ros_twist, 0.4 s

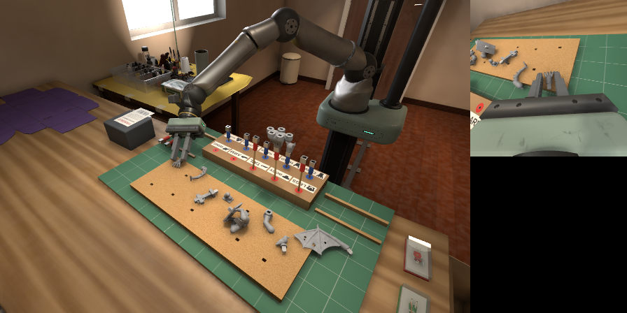R 737 -319 46, 79 35 -50, 30 -94 -18, 23. Base. Camera 1122 138 491, -66 -44 -61, -56 83 0

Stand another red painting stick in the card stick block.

twist: {linear: {x: -0.030, y: -0.015, z: 0.020}, angular: {x: 0.00, y: 0.00, z: 0.00}}
gripper: {position: 0.023}
cmd_vel: {linear: {x: 0.000, y: 0.000}, angular: {z: 0.000}}
